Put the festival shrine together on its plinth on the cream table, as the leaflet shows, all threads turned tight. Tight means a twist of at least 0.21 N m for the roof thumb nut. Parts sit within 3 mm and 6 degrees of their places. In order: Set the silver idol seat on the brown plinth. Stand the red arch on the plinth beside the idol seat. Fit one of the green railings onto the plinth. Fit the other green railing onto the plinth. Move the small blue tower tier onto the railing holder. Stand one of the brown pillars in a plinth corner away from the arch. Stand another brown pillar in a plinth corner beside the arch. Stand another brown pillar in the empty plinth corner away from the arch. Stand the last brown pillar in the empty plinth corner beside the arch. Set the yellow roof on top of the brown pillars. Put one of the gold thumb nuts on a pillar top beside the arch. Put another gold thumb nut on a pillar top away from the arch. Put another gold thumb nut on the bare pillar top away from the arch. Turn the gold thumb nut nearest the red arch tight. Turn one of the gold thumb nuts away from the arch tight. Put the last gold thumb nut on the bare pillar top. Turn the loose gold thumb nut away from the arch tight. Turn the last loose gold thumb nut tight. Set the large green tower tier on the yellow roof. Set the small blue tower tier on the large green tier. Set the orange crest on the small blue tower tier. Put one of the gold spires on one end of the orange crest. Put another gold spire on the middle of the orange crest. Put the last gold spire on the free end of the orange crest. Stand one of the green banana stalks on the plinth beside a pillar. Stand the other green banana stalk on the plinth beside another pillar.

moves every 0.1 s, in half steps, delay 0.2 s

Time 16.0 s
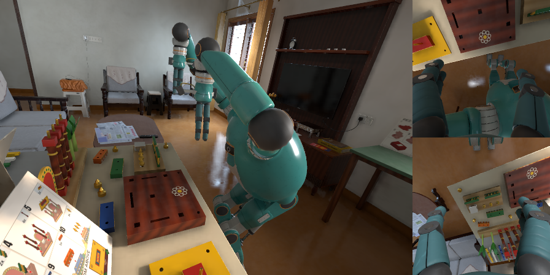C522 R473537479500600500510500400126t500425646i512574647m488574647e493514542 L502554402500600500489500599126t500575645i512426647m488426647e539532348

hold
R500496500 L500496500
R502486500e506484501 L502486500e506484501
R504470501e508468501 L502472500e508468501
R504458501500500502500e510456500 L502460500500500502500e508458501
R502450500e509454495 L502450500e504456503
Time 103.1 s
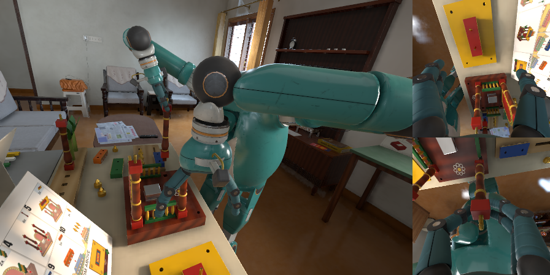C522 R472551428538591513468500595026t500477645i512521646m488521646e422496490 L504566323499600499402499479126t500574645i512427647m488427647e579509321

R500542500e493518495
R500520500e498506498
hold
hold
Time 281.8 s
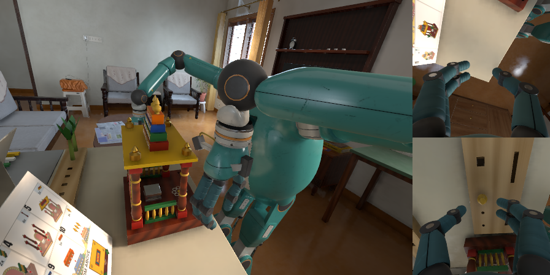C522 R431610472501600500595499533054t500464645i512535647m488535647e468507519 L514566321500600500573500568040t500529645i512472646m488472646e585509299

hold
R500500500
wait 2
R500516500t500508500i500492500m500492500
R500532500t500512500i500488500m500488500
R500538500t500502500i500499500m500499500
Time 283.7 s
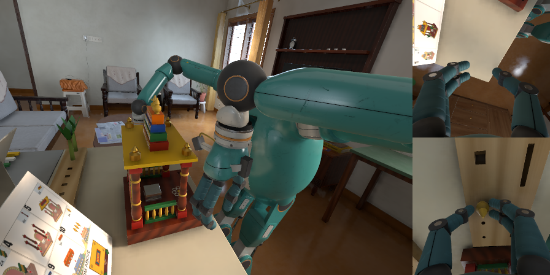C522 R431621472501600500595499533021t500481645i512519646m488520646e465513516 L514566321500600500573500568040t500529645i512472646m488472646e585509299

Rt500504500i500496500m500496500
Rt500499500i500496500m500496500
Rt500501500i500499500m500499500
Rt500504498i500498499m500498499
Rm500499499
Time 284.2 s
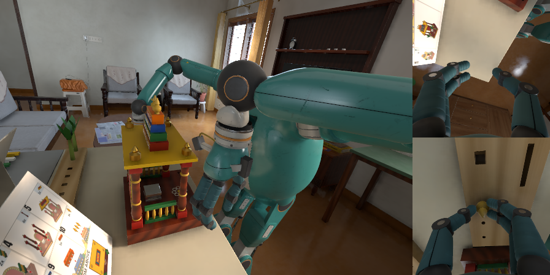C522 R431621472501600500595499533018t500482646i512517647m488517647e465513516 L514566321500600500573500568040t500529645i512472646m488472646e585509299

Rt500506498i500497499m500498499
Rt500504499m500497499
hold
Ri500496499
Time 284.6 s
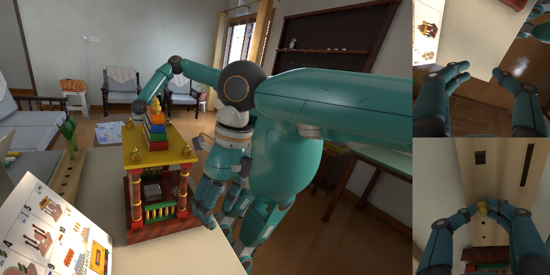C522 R431621472500600500595499533016t500484645i512517647m488517646e465513516 L514566321500600500573500568040t500529645i512472646m488472646e585509299

hold
R500496500
R500480500
R500458498
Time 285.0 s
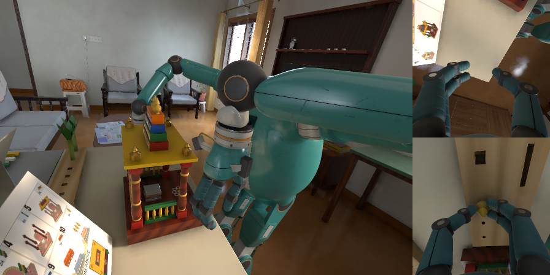C522 R431621472501600500595499533017t500483645i512517647m488517646e465513516 L514566321500600500573500568040t500529645i512472646m488472646e585509299

R503430494
R506410489500498500500
R512404478500496500500e521450509
R516404466500494500500
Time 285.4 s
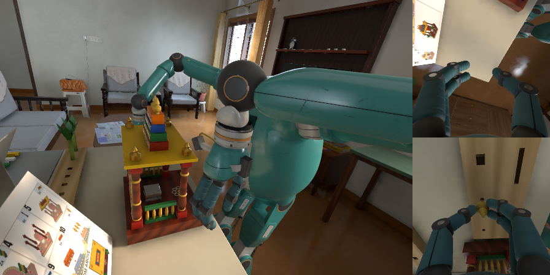C522 R432607471500600500594500533016t500483645i512517647m488517646e469506520 L514566321500600500573500568040t500529645i512472646m488472646e585509299

R522410453500494498500
R525414443500494498500
R529418436500492500500
R529418434500490500500
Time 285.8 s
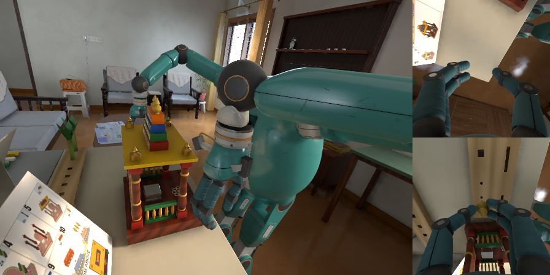C522 R436589463500600500593500537016t500483645i512517647m488517646e472497519 L514566321500600500573500568040t500529645i512472646m488472646e585509299

R529420434500490498500e502462462
R529422434500490498500e503462458
R529422434500488500500e505464458
R529418434500488500500e507462455
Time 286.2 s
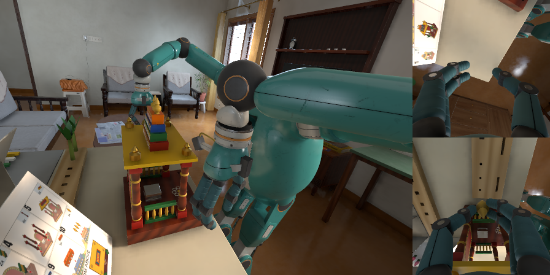C522 R442572449500600500590500543016t500483645i512517647m488517646e472489511 L514566321500600500573500568040t500529645i512472646m488472646e585509299

R529422434500488500500
R529426434500488500500
R529420434500490500500
R529420434500490498500
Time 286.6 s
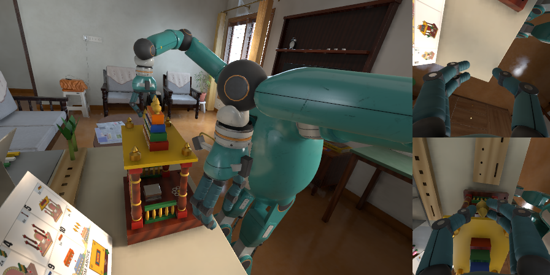C522 R448555434500600500586500551016t500483645i512517647m488517646e474482502 L514566321500600500573500568040t500529645i512472646m488472646e585509299

R529420434500492500500
R529422434500492500500
R531422434500494500500
R531428434500494500500e525472435
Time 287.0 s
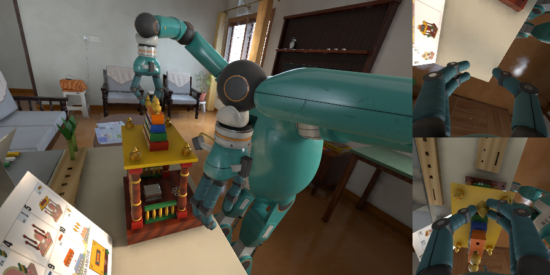C522 R454537420500600500582500557016t500483645i512517647m488517646e477476489 L514566321500600499573500568040t500529645i512472646m488472646e585509299

R529454436
R525486443498496500500
R514514466
R504524488
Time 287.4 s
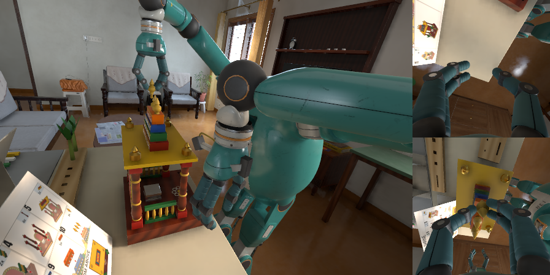C522 R462525405500600500580500560016t500483645i512517647m488517646e481472476 L514566321500600500573500568040t500529645i512472646m488472646e585509299

R500520500500500500500
hold
hold
hold
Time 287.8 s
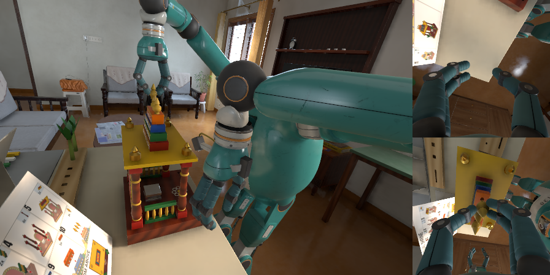C522 R462529403500600500579500561016t500483645i512517647m488517646e480473475 L514566322500600500573500568040t500529645i512472646m488472646e585509299

hold
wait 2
R498508500500500498500
R498514500502500498500
R498514500
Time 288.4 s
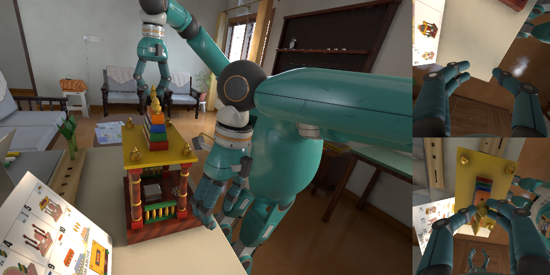C522 R462529403501600500579499561016t500483645i512517647m488517646e480473476 L514566321500600500573500568040t500529645i512472646m488472646e585509299

R500512500
R500514500
R500516500
R500518500
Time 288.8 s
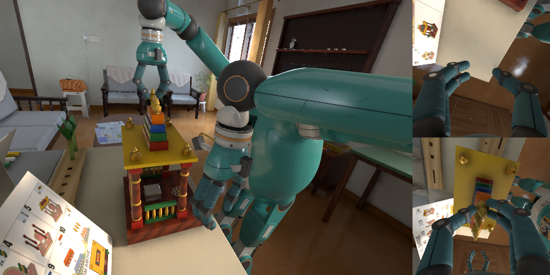C522 R462533403501600501579499561016t500483645i512517647m488517646e479474475 L514566321500600500573500568040t500529645i512472646m488472646e585509299

R500520500
hold
R500504500
hold
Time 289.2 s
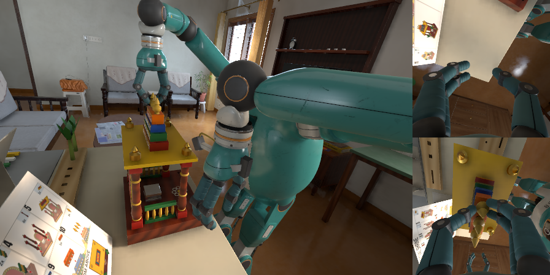C522 R462535403501600501580499561016t500483645i512517646m488517646e478475475 L514566321500600500573500568040t500529645i512472646m488472646e585509299

hold
Rt500503499i500498499
R500500500t500501500i500499500m500499500
Rt500499500i500501500m500501500
R500496500t500498500i500502500m500502500
R500484500t500496500i500504500m500504500
R500466500t500496500i500505500m500505500
R500452500t500492500i500508500m500507500
R500448500t500493500
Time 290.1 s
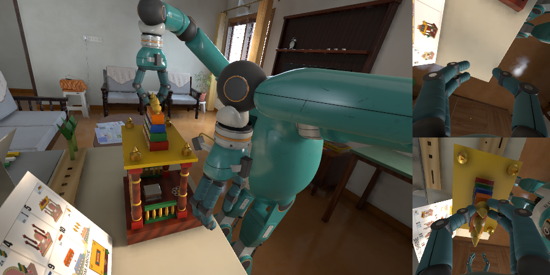C522 R462533403501600501579499561022t500480645i512519646m488520646e479474475 L514566321500600500573500568040t500529645i512472646m488472646e585509299

R500452500m500504500
R500460500e514486490
R500478500e510490491
hold
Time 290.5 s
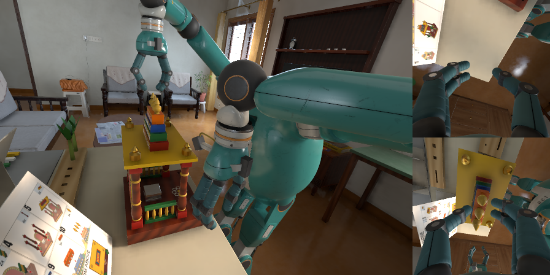C522 R462523403501600501579499561036t500473645i512526647m488526646e481472474 L514566321500600500573500568040t500529645i512472646m488472646e585509299

hold
hold
hold
B499498502
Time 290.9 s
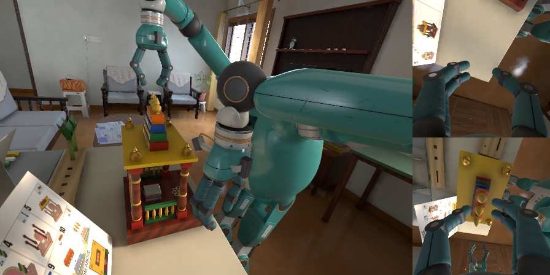C522 R462521403501600501579499561036t500473645i512526647m488526646e482471474 L514566321500600500573500568040t500529645i512472646m488472646e585509299

B497494505
B495489508
B493484511
B491480515
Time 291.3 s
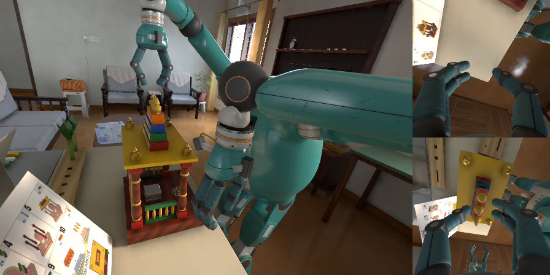C522 R462521403501600501579498561036t500473645i512526647m488526646e482471475 L515566322500600500573500569040t500529645i512472646m488472646e587509302

B489476518
B488473521
B486470523
B485467525
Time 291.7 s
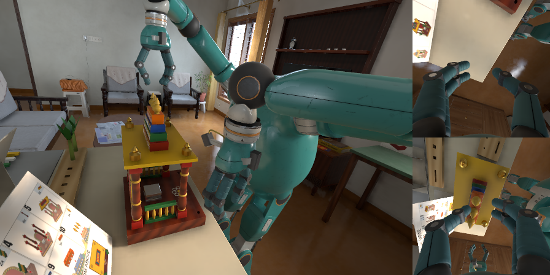C522 R464521409501600501575498566036t500473645i512527647m488526646e480471481 L522566331500600500569500573040t500529645i512472646m488472646e594509314

B484464526
B484463527
B484463528
B484462529
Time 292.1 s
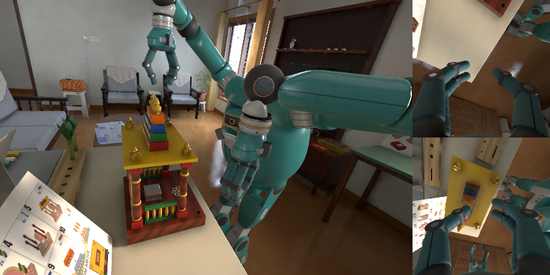C522 R467521417501600501571499571036t500473645i512527647m488526646e477471491 L529566343500600500564500577040t500529645i512472646m488472646e604509332

B483462529
B483462528
B484463527
B485465526
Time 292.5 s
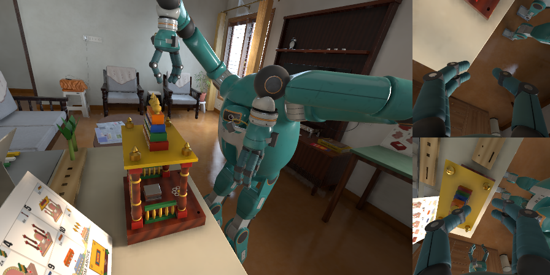C522 R470521427501600501564498577036t500473645i512527647m488526646e473471500 L539566359500600500556500583040t500529645i512472646m488472646e613509354

B486468524
B486471523
B488474520
B490477517
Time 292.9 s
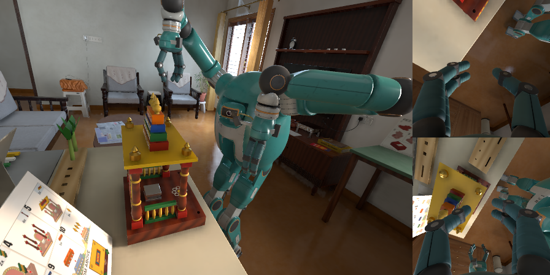C522 R470521434501600501558499581036t500473645i512527647m488526646e469471508 L544566371500600500550500586040t500529645i512472646m488472646e619509372

B492481514
B493486511
B495490508
B497494504
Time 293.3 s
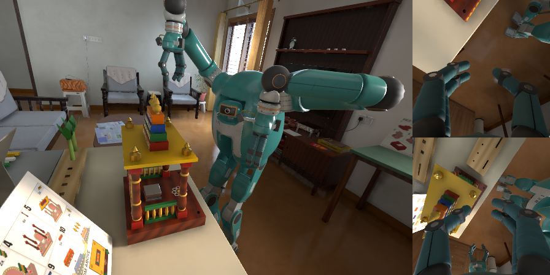C522 R471521440501600501554499584036t500473645i512527647m488526646e466471513 L548566381500600499546500589040t500529645i512472646m488472646e622509384

hold
hold
hold
hold
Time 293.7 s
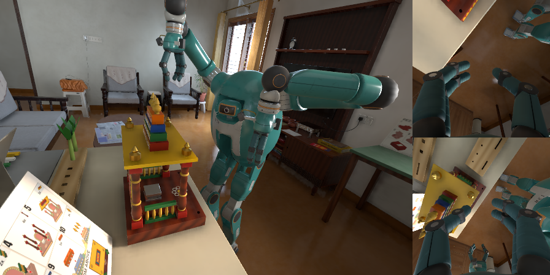C522 R471521441501600501553499585036t500473645i512527647m488526646e466471514 L548566382500600499545500589040t500529645i512472646m488472646e623509386

hold
R488500526
R476498551
R466496573
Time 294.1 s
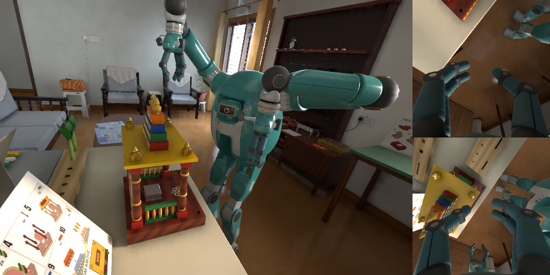C522 R471521443501600501553499585036t500473645i512527647m488526646e465471516 L548566382500600500545500589040t500529645i512472646m488472646e623509386

R462496585
R461496591
R461498591e478504588
R459498591e484506589
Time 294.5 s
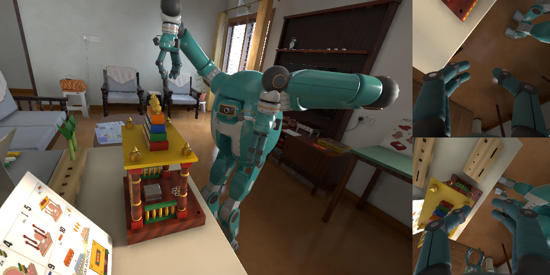C522 R463520460501600501553499585036t500473645i512527647m488526646e458471533 L548566382500600500545500589040t500529645i512472646m488472646e623509386

R459496593
R459496591
R462496585
R468498570
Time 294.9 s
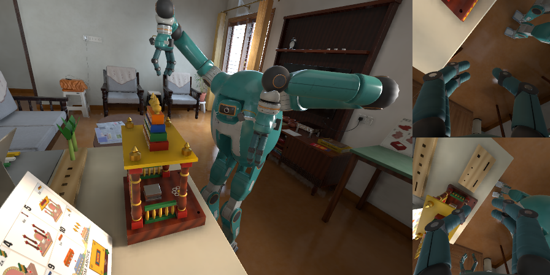C522 R455520477501600501553499585036t500473645i512527647m488526646e454474553 L548566382500600500545500589040t500529645i512472646m488472646e623509386

R477498553
R487500528
hold
R500500500
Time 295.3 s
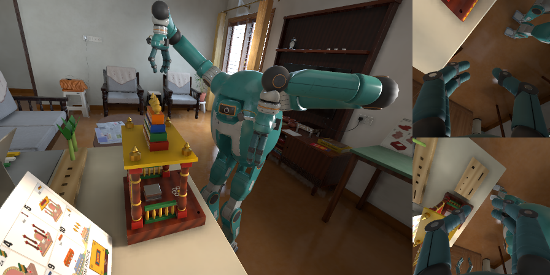C522 R449519491501600501553499585036t500473645i512527647m488526646e453478563 L548566382500600500545500589040t500529645i512472646m488472646e623509386

hold
hold
R500500498
R501504492498500498500
R504508487495500493500
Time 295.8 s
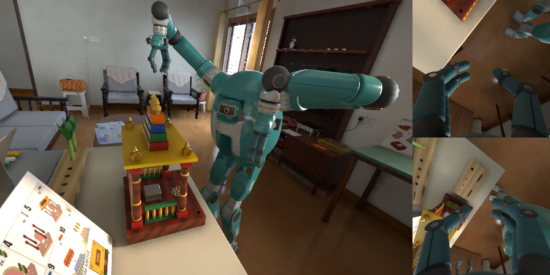C522 R449519491501600501553499585036t500473645i512527647m488526646e453478563 L548566382500600500545500589040t500529645i512472646m488472646e623509386

R507512481491498490500
R512514474487498490500
R515518468486498486500
R517520460483500483500
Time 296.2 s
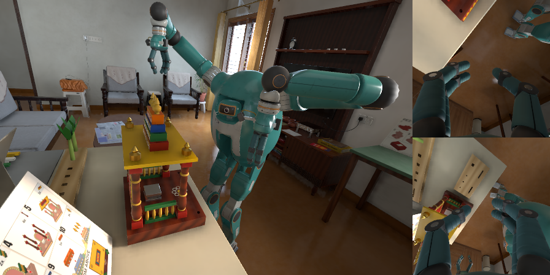C522 R450521488506600497553500585036t500473645i512527647m488526646e452479562 L548566382500600500545500589040t500529645i512472646m488472646e623509386

R520520455481500479500
R522520451478502476500e482526497
R523518445474504473500e478534498
R522516441472506471500e478536498
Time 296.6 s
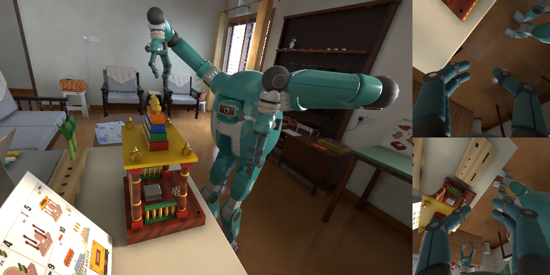C522 R454525479519597484553503585036t500473645i512527647m488526646e449483561 L548566382500600500545500589040t500529645i512472646m488472646e623509386

R520510438471508469500e480534499
R519508436467510466500e478538498
R515500434465514464500e479542503 Le500498500
R506496436465518464500e481546505
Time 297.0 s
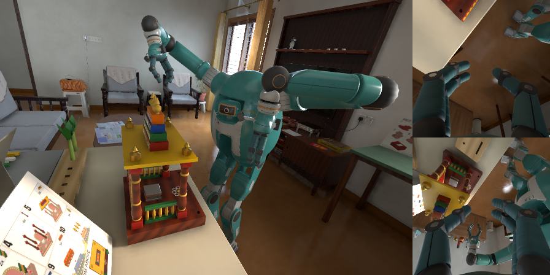C522 R460528465538585464558509581037t500473645i512527647m488526646e444490560 L548566382500600500545500589040t500529645i512472646m488472646e623509386

R494490436466524462500e481548505
R482486438464528460500e482550509
R467488442466534460500e484554514
R452488448466538458500e485556516
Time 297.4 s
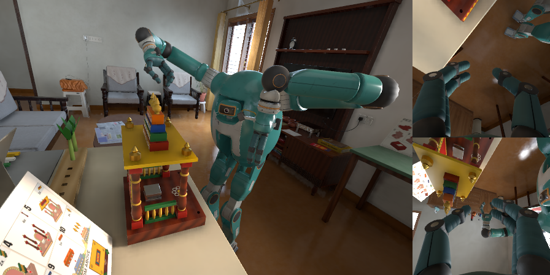C522 R460525449551556435575509566037t500473645i512527647m488526646e440500560 L548566382500600499545501589040t500529645i512472646m488472646e623508386

R436484457468542458500e489554518
R414498466473548457500e490558523
R399502475474554459500e493558521
R383510487476558460500
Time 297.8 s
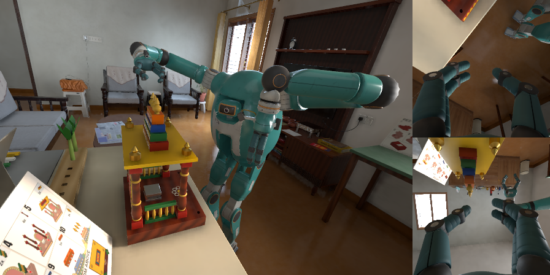C522 R445523438539524411592494539037t500473645i512527647m488526646e437512563 L548566382500600500545500589040t500529645i512472646m488472646e623508386

R369526497478562462500
R364538504483564467500
R367548509488566472500
R379554509491564480500
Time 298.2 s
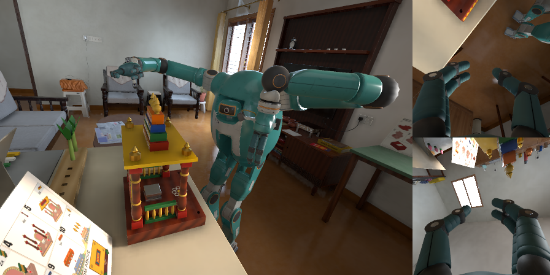C522 R421526437505506400596474503037t500473645i512527647m488526646e437524567 L548566382500600500545500589040t500529645i512472646m488472646e623508386

R392560505496560487500e493552479
R406560503502556490500e493548468
R421562501505554493500e495544459
R437558500509550497500e496540453
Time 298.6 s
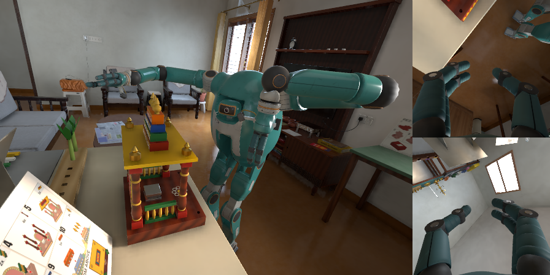C522 R394538439461503408584460463037t500473645i512527647m488526646e435534564 L548566382500600500545500589040t500529645i512472646m488472646e623508386

R452558498512546498500e497538447
R464562498516544499500e497536445
R474556500518542499500e499532443
R485554504518538499500e503530446
